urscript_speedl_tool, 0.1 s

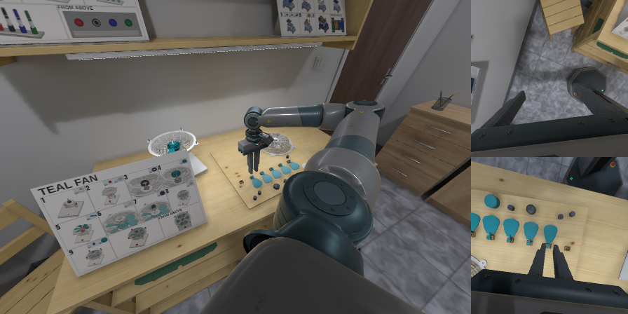R 86 530 535, 5 100 -8, -87 1 -49, 19. L -569 219 -340, 0 100 0, 56 0 83, 128. Base. Head -56 40. Camera 605, 0 64 77, 100 0 0

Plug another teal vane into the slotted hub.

speedl(in_tool([-0.001, -0.005, 0.064, 0.00, 0.00, 0.00]), a=5) # right
rq_move(217) # right
speedl(in_tool([0.000, 0.000, 0.000, 0.00, 0.00, 0.00]), a=5) # left
rq_move(0) # left
set_base([0.000, 0.000, 0.00])
set_head([0.00, 0.00])
